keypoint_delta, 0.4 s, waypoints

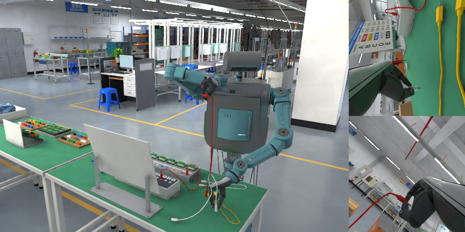R 125 262 1198, -46 58 -68, -32 -82 -48, 0, tips 18 35 106, 19 56 108, 6 45 62. L 199 771 1124, -13 73 -67, 99 7 -11, 0, tips 15 -36 124, 16 -56 125, 6 -44 67. Base. Camera 832, 0 28 96, 100 -1 0

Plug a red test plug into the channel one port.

R500494500499496498501504502t502516491i504482486m500500500 L501500500t505475490i505525488m500499496
